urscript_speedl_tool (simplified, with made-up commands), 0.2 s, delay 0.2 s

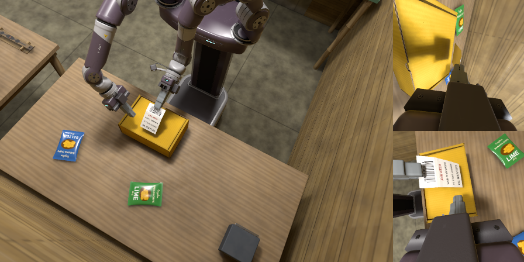R -193 951 481, 51 82 -26, -46 0 -89, 0. L -83 933 512, -42 44 -79, -21 -90 -39, 0. Base. Camera 1114, 8 91 40, 100 -8 0

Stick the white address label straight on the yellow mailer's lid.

right: speedl(in_tool([0.020, 0.000, 0.026, 0.00, 0.00, 0.00]), a=5)
right: rq_move(255)
left: speedl(in_tool([-0.012, -0.049, 0.030, 0.00, 0.02, -0.01]), a=5)
left: rq_move(255)
set_base([0.000, 0.000, 0.00])
